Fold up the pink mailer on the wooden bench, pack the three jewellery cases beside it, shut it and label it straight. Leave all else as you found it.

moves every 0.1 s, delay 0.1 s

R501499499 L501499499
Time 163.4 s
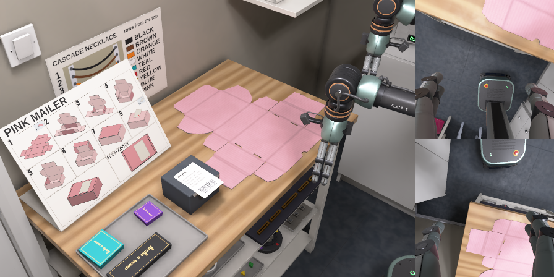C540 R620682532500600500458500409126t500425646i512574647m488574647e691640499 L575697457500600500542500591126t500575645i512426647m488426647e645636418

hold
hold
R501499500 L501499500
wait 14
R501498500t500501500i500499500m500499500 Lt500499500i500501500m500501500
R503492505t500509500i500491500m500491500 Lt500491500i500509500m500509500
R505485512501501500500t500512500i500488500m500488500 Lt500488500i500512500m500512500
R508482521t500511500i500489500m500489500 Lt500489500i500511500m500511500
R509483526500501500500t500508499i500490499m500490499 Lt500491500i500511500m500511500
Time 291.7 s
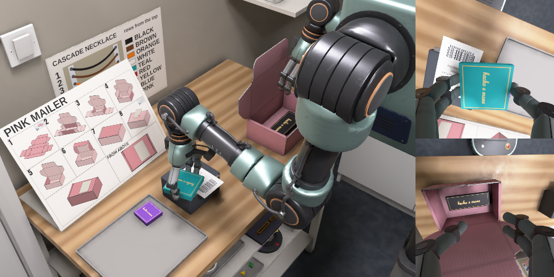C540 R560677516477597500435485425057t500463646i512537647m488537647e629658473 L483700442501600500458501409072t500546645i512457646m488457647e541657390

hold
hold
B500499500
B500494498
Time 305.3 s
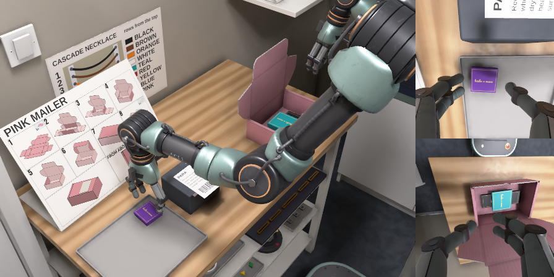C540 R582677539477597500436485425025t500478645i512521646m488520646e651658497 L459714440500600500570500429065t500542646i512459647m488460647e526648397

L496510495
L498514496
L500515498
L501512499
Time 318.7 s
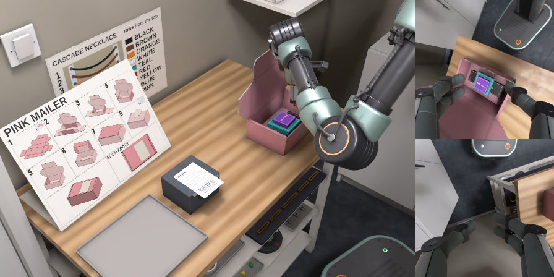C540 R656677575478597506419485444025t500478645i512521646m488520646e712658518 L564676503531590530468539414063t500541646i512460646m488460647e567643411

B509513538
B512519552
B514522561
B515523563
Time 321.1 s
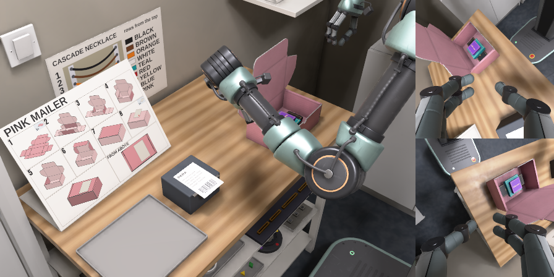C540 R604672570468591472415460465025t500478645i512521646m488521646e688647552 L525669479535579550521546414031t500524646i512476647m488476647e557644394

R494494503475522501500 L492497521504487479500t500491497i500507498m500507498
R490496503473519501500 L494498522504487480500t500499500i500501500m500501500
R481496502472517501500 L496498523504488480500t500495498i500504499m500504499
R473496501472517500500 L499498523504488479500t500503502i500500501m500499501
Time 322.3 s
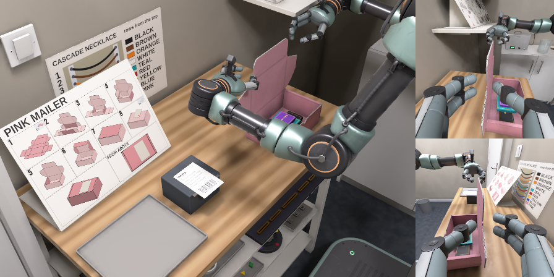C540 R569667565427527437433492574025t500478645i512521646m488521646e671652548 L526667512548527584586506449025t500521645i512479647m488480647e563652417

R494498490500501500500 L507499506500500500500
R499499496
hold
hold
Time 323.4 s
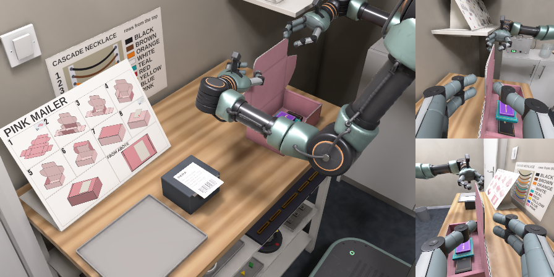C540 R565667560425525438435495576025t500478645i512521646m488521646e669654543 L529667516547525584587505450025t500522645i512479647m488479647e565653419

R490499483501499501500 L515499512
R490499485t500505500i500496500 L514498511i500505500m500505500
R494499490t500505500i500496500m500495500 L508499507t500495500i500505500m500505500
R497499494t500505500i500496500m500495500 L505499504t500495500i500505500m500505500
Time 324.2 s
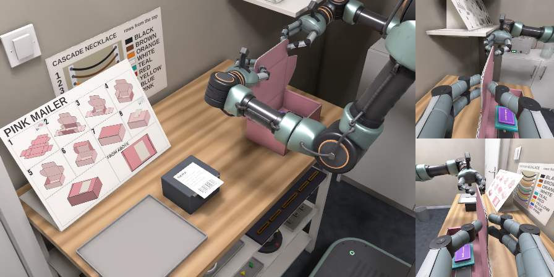C540 R561667554426525438435494576005t500489646i512513646m488511647e665655539 L534667521547526584587505450005t500511645i512489647m488489647e570655423

R502499498502499502500t500503500i500496500m500495500 L502499499502501503500t500495500i500505500m500506500
R503499497506498505500t500499500i500496501m500499500 L503499498504502506500t500497499i500503499m500503499
R504500496509497508500i500496500m500500499 L505499497506503510500t500490495i500509496m500509496
R506501495514495512500t500506498i500497499m500495498 L507500495509505517500t500482490i500514493m500514493
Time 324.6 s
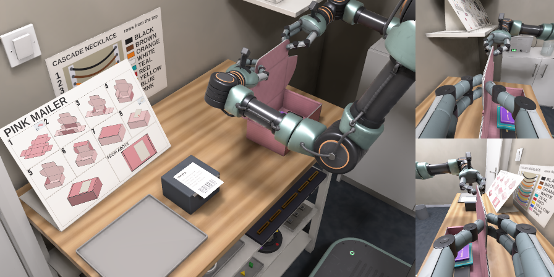C540 R561667553426525438434486574001t500490646i512509647m488508647e666655538 L534667521547525585585513449000t500509646i512491647m488492647e570655422

R508502493519494516500t500515493i500492495m500489495 L508502493512507522500t500480488i500516491m500515492
R510503492523493519500t500522489i500487493m500484493 L509503492514508525500t500480489i500518492
R510505493524492520500t500522488i500484492m500484493 L509505492515508528500i500519491m500514493
R508507494524492520500t500520489i500482492m500485493 L508508493515508528500m500513494
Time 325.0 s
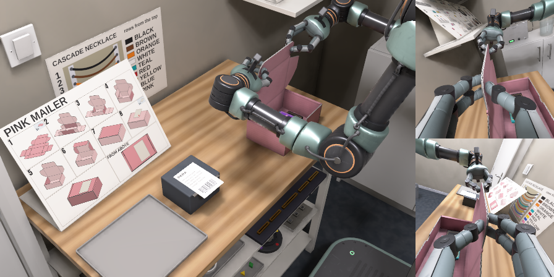C540 R565668550425525438435450558000t500493645i512510647m488506646e670656536 L538667518547525584569550447000t500507645i512491647m488495646e573656419

R507509495525492520500i500482491 L507510494515508528500
R507512496526491521500 L506513494516509530500
R506513496527491521500i500483492 L505514495516509531500
R504514497527491521500 L504514496516509531500
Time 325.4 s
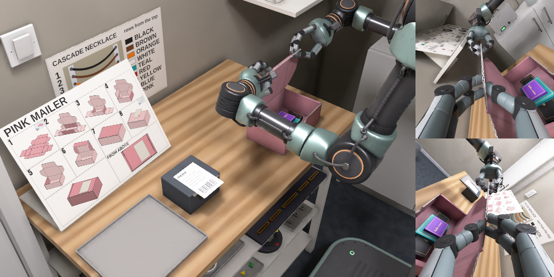C540 R568671548425525438449419529000t500493645i512509646m488506646e672657534 L541670516547524585538581455000t500507645i512491646m488494646e576657417

R504514498527490522500 L503514497516509531500
R503514499527490523500 L502515498516509531500
R501514500528491523500 L500515499517510532500
R500514501527491521500 L499514500516509531500
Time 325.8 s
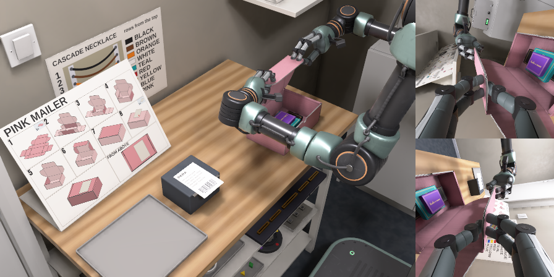C540 R569676547426525438479403487000t500493645i512509646m488506646e673657532 L542676515547525585492597476000t500508645i512492646m488494646e577657416

R499513502525491520500 L498513501515508529500
R498510502521492517500 L497510501512507524500
R498508502516494512500 L497508502509506519500
R499505501510497507500 L498505501505504512500t500478487i500517491m500512495
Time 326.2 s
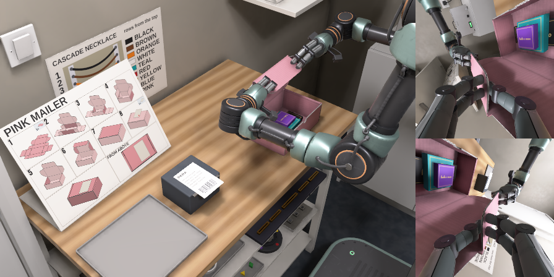C540 R568681548425524438512413452000t500492646i512508646m488506645e671657532 L541681515547524585451587502000t500508646i512492647m488495645e577657418

R500502500503499501500 L500502500501502503500
R502497499492502492500 L502497498493498490500
R503492498481506483500t500521488i500486493 L503492497487494479500
R504489497473509477500 L503489497482491470500
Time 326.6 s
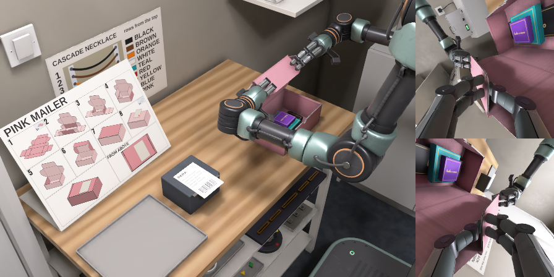C540 R568681548425524438515415449000t500492646i512508646m488506645e671657532 L541681516547524585448585504000t500508646i512493646m488495645e577657419

R503487498470510474500 L503487497480490466500
R502487499471509475500 L501486498481490467500
R500487500474508477500 L500488500483491471500
R499488501476508480500 L499489501485492474500i500515493
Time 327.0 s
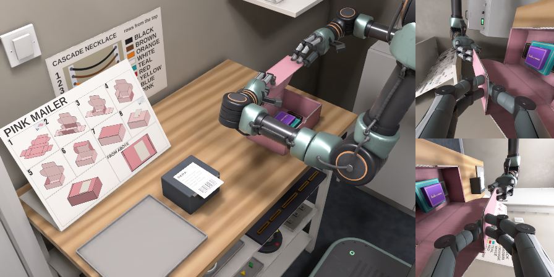C540 R569676547425525438478403488000t500492646i512507645m488506646e673657532 L542676515547525585493597475000t500508646i512493646m488494646e577657416

R498490502479507483500i500488495 L498490501487494477500
R499493501488504490500 L499493500493496486500
L500497500
hold
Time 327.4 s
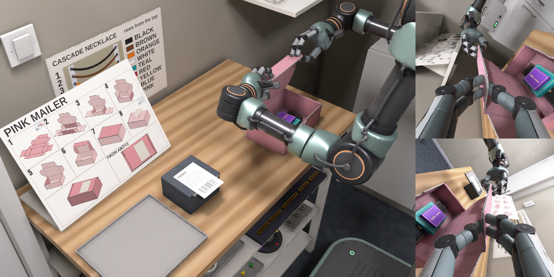C540 R568673548426525438456412517000t500492646i512507645m488507646e673657533 L541673515547525584526588459000t500508645i512494645m488493646e576657417

R502499499500500500500
R501499500499500499500t500517491i500491496m500487494 L501499499499500500500t500483491i500511495m500511495
R500498500497501498500t500506497i500497499m500496498 L500498499498499497500t500494498i500504499m500504499
R500496501495502496500t500499500i500501500m500501500 L499497500497498494500t500501500i500499500m500499500
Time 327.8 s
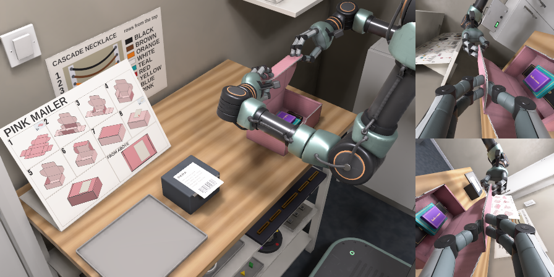C540 R568673548426525438455413518000t500492646i512507645m488507646e673657533 L541672515547525584526587459000t500508645i512493646m488493646e576657417

R501496501494503494500t500498500i500502500m500502500 L498496499496498493500t500502500i500498500m500498500
R502496503494503494500t500497500i500503500m500503500 L497496497495498493500t500503499i500497499m500497499
R508496510494502495500t500496500i500504500m500504500 L492496490496498493500t500504499i500496499m500496499
R513496518494503494500t500488499i500513501m500512500 L486496483495497493500t500512500i500488501m500488500
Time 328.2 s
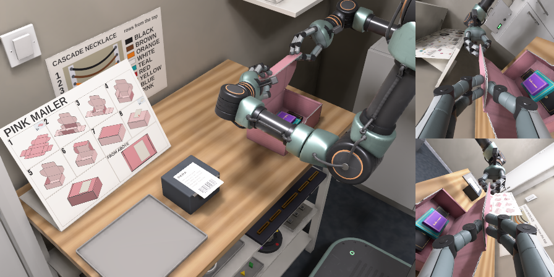C540 R568671549426526438449418527003t500489646i512509645m488509647e673657534 L540671515547526584536582455003t500511646i512491646m488491647e575657416

R516497524493507485500i500511501 L480497481487492491500t500510500
R516498527492512476500i500508501 L477498483478487488500
R513501526492516471500t500497500 L477501486472484487500
R508504523493517468500 L479503490470483487500t500501500
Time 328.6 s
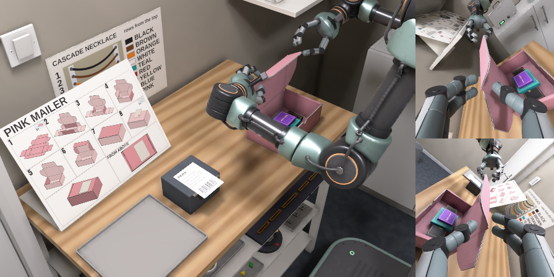C540 R574671559426536443437435541024t500479645i512520646m488520647e679654542 L532671508542536583553565446023t500521645i512481646m488480646e569654409

R501508520493517466500 L481507495468483487500
R496511516494517467500 L484511499469484487500
R494510510495513475500 L488510502477487490500
R495507505497509483500 L493507501484491494500
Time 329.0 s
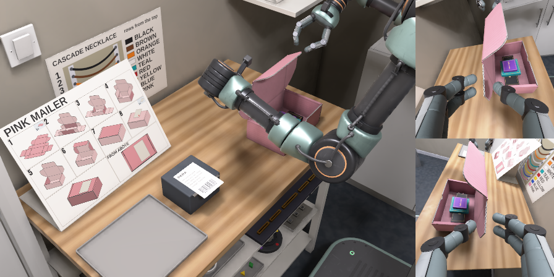C540 R575675568438565455428475564026t500478646i512520646m488521647e673652546 L523675505533565569576525440025t500522645i512480647m488479647e564653415

R498503501499505491500 L498503499491495498500
hold
L502499499500500500500
hold
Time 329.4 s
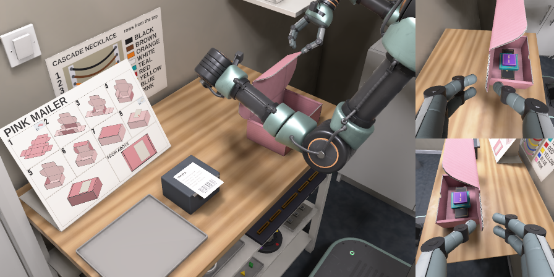C540 R574677570445573459430488571026t500478646i512520646m488521647e667653546 L520677505530573561583512445025t500522645i512480647m488479647e563652421

hold
hold
hold
R497505493505499497500t500505500i500496500m500495500 L506504504496500504500t500495500i500505500m500505500
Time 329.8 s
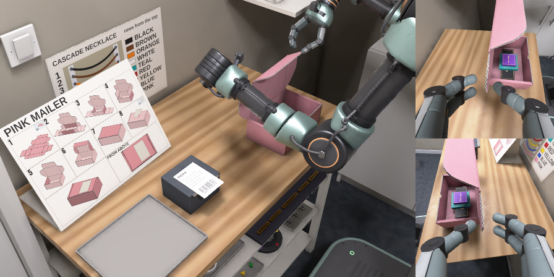C540 R574677570445573459430488571026t500478646i512520646m488521647e667653546 L520677506531573561582512445025t500522645i512480647m488479647e563652421

R493510488510499493500 L511510509492501508500
R491511486511500492500t500505500i500496500m500495500 L513512512490501510500i500505500m500505500
R492511487511500492500t500505500i500496500m500495500 L512511511490501510500t500495500i500505500m500505500
R495509490507500495500t500505500i500496500m500495500 L508508508494500506500t500495500i500505500m500505500
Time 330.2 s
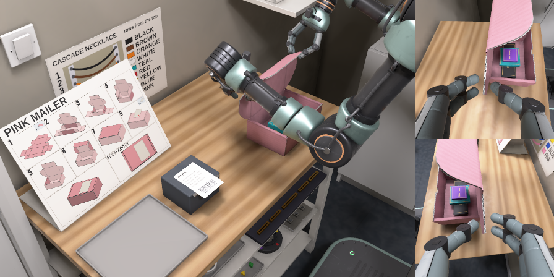C540 R571681566451581467429486569018t500482646i512517646m488517647e660655538 L524681509524581553581514443017t500517645i512484647m488483647e569655429

R497505495t500505500i500496500m500495500 L504505504t500495500i500505500m500505500
R500502498t500505500i500496500m500494500 L503503501499499500500t500495500i500505500m500505500
R501500498499502499500t500505500i500496500m500494500 L502501499499498499500t500495500i500505500m500505500
R500499500497505497500t500505500i500496500m500494500 L500499500498496497500t500495500i500506500m500505500
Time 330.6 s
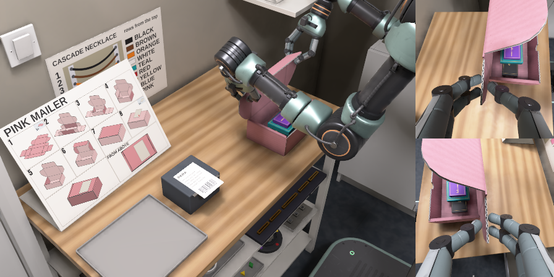C540 R570684564455585472428485568006t500489646i512512646m488510647e656656532 L526684511520585549580514442005t500511645i512489647m488489647e574655434

R499499501495507495500t500505500i500496500m500494500 L499499501497493494500t500495500i500506500m500505500
R500499499494512495500t500500499i500496500m500499499 L501499500497488493500t500497499i500503499m500503499
R503499496493517496500t500500499i500495500 L505499497497483493500t500489494i500508495m500509495
R506499492493522497500t500503499i500501500m500496498 L508499495498478492500t500482490i500513493m500515492
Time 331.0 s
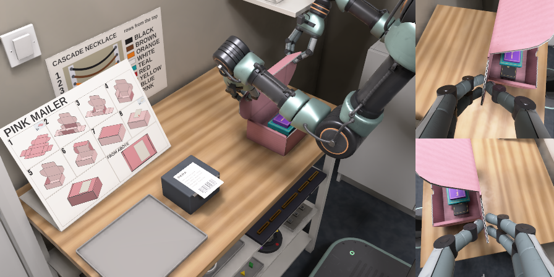C540 R569684564457586471436494577001t500491646i512508646m488509648e654655533 L525684511521585548587506451000t500509646i512493648m488491648e573655435

R507499491492525497500t500511496i500496497m500489496 L510499495499475491500t500480488i500514493m500518491
R506499490491525498500t500518492i500490495m500483494 L511498496499475491500m500519491
R504499490491524498500t500522488i500486493m500477490 L511499498500476491500
R502500490491523499500m500477489 L510499501501476491500t500481490
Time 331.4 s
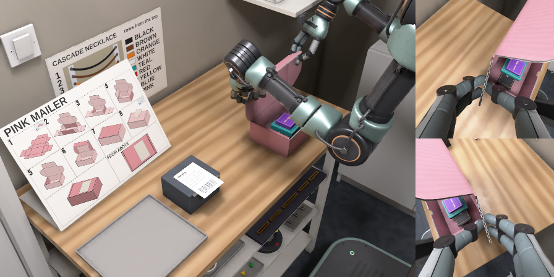C540 R572684561452585477467506594000t500492645i512506645m488510648e660658527 L529684509514585551599493484000t500507645i512495646m488491647e580657431

R501500489491523500500 L510499502501477491500
R501500489490522501500 L511499502503479491500
R500501489489521502500m500479491 L511500502504479490500
R499501489489520502500 L511500503505480489500
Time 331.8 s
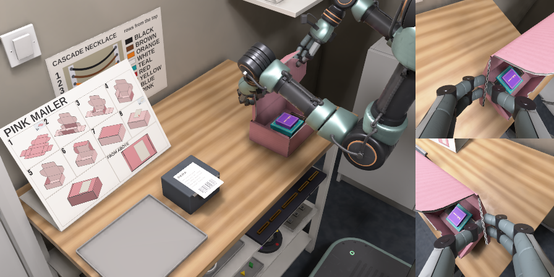C540 R573684557446582484500520598000t500493645i512506645m488508647e663659519 L533684509506583556596481518000t500508645i512494646m488492646e588659429

R497501490488519503500 L510500504505481489500t500480489m500516493
R496501490486520504500 L509500505506480488500
R496501490485522504500 L509500507507478486500
R496501491485520503500m500481491 L508500507506480486500
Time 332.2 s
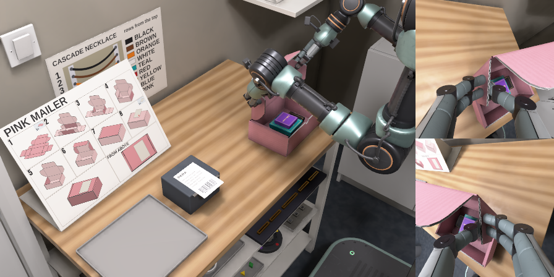C540 R572684553438578487528537589000t500491646i512505645m488508647e666659512 L536684511501578562582463544000t500509646i512494646m488492646e596659427

R496500493487516503500 L507500506505484488500
R496501495490511502500t500524486i500489495m500481491 L506500505504489491500
R497501495493507502500 L505501504504493494500t500477486i500512494
R501503493497503505500 L507502501505497498500
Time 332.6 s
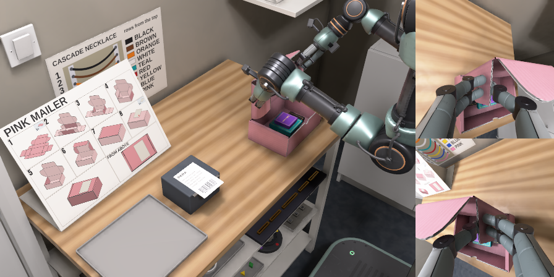C540 R570684551434574491547551572001t500489647i512505644m488509647e667659506 L538684513497574567562449560001t500511647i512494646m488491646e602659427

R505505491502500508500t500526486i500490496 L509504497507500503500
R508507489505499511500 L512506495510501507500i500511496m500516494
R510509488507499513500 L514508493512501509500
R510511488507499514500 L514510493512502510500
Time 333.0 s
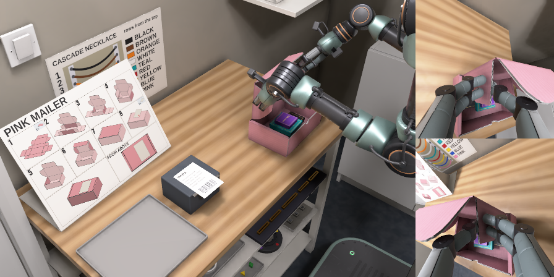C540 R572685549427568497545552573002t500488647i512505644m488509647e673658499 L541685511490569572563448558002t500511647i512494645m488491646e609658423

R510512488508498514500 L513512493512502511500
R509513489511497513500 L512513494512503513500
R508515490513495513500 L512514494511505515500t500476487i500515493m500517493
R508516490512496514500 L511516495512504515500
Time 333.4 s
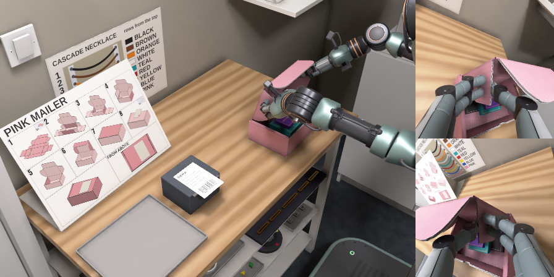C540 R577689545416553506535546582001t500489647i512505644m488509647e685654489 L545689508479554582574454549002t500511647i512494646m488491646e621655413

R507517491510497515500 L511517495513503514500
R506517492510498515500 L510517495512502512500
R505516493509498513500 L508515496511502511500
R505515494512497511500 L506515497509503514500
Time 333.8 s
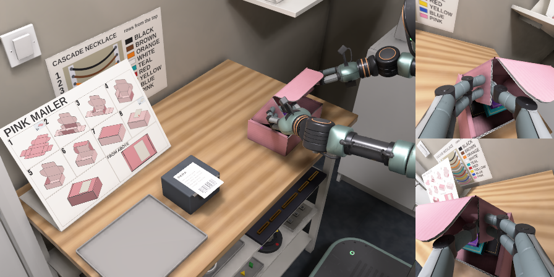C540 R580694542407534512525535590002t500489647i512507645m488509647e692651486 L549694504471534589584464541002t500511646i512493645m488491646e626652406

R504515495515496509500t500526485i500487495m500481492 L505515497506504517500
R503514496513496508500 L504513498506504515500
R502513497510497509500 L504512499507503512500
R500511497508498509500 L503511500507502509500
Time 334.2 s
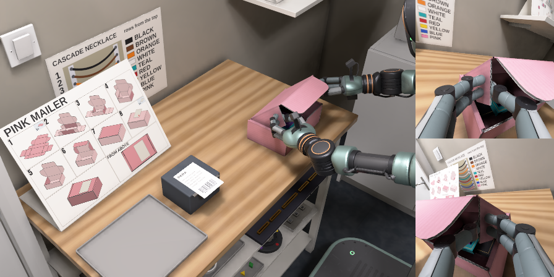C540 R583700540403519516519520596001t500491647i512508645m488509647e694651487 L551700502467518592591480537001t500510646i512493645m488492646e625652404

R499509498506498507500 L503508501506502506500
R499506499503498505500 L502505502504502504500
R499502499501498502500 L501502502
hold
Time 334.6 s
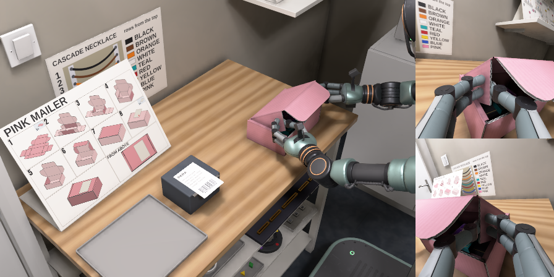C540 R583703540402507517518514597000t500491646i512508645m488509647e692653490 L552703502465508593592487536001t500510646i512493646m488492646e622653406

hold
R499500499501497500500t500516492i500491497m500487495 L501499502499502501500t500485493i500511496m500511496
R499499499502497499500t500504498i500498499m500497499 L500499501t500496498i500503499m500503499
R499499500502498498500t500499500i500501500m500501500 L500499501498503502500t500501500i500499500m500499500
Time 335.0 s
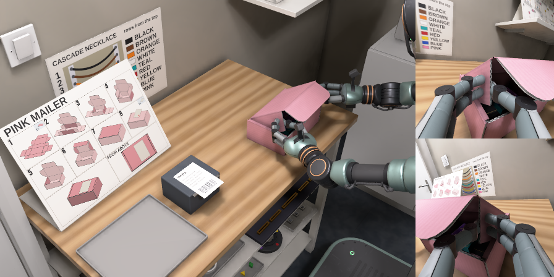C540 R583703540402508517518513598001t500491646i512508645m488509647e692653490 L552703502465508593592487536001t500510646i512493646m488492646e623653406

R499499500503498498500t500498500i500502500m500503500 L499498501497502503500t500503500i500497500m500497500
R500498500503498497500t500497499i500504500m500504500 L499498500497502503500t500503500i500496500m500496500
R502498501503499497500t500494499i500506500m500506500 L500498498497501502500t500506499i500494500m500494500
R507498500t500487499i500516500m500513499 L504497489t500510499i500487500m500487500
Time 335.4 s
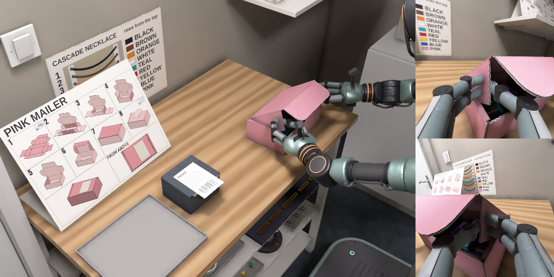C540 R583703540402511516517509598006t500488647i512510646m488512647e692653490 L552703502466510594593491535006t500513647i512490646m488489646e623653405

R515498498501499499500t500482499i500522500m500521498 L507495477498502502500i500489501m500489500
R522495499504496498500i500516501m500515499 L499488468493510509500i500493501m500494501
R524493502508492496500i500507501m500508500 L487480466487518516500t500502500m500499500
R520490509512489494500t500497500 L480477471483522519500
